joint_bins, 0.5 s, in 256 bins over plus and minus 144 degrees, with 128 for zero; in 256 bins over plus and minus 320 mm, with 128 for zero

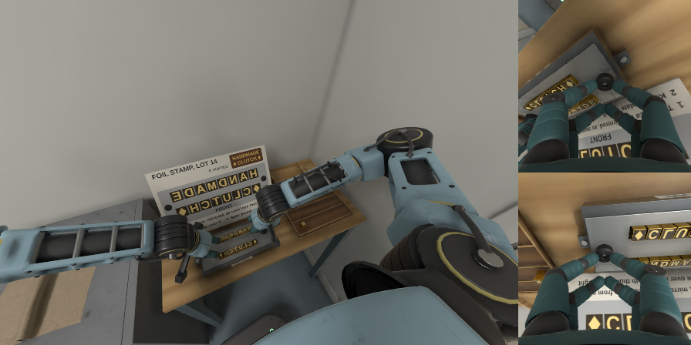R joints 86 59 -113 134 52 -73 3, 381 -191 909, 29 -4 -96, 16 99 0, 14, tips 18 -15 129, 19 15 129, -19 7 126, -19 -7 126. L joints 98 20 -121 115 -112 52 154, 397 0 908, 22 -19 -96, 64 77 0, 18, tips 18 17 130, 19 -17 130, -19 -6 127, -19 7 127. Torso joints 756. Base. Head -28 45. Camera 124 -40 1458, 62 -34 -71, -48 -88 0

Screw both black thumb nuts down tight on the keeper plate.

124 123 133 124 132 117 157 0 128 127 129 128 131 129 128 130 129 128 126 129 129 130 127 125 140 121 87 10 128 130 129 128 126 129 128 126 129 128 131 129 128 128 128 128 128 128
